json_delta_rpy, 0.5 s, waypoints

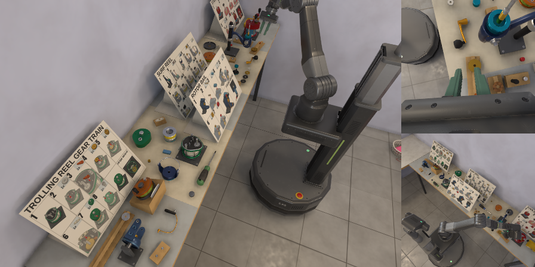R 466 -468 944, 14 42 -89, 99 -15 9, 22. Base. Camera 228 1155 1822, 24 -59 -77, -92 -39 0

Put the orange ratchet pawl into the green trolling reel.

{"arm": {"position": {"x": 14.1, "y": -83.9, "z": -70.3}, "rotation": {"roll": -11.1, "pitch": 6.6, "yaw": -15.6}}, "base": {"forward": -0.1, "left": -0.1, "turn_left": 0.0}}
